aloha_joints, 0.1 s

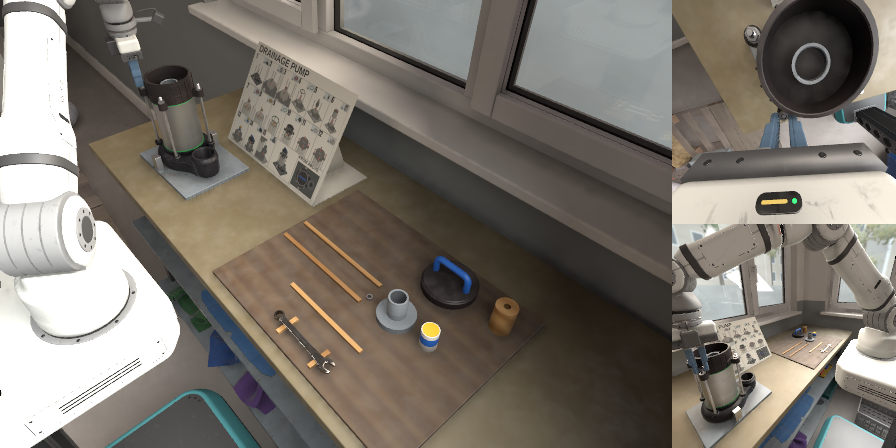R joints -56 45 70 0 65 71, 432 547 247, 0 0 -100, -26 -97 -1, 12. Torso joints 563. Base. Camera 45 -650 809, 49 55 -68, 74 -67 -1
[-0.974, 0.779, 1.225, -0.001, 1.131, 1.238, 0.11, 0.563, 0.000, 0.000, 0.000]

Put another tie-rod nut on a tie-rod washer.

[-0.973, 0.781, 1.236, 0.003, 1.113, 1.263, 0.08, 0.563, 0.000, 0.000, 0.000]
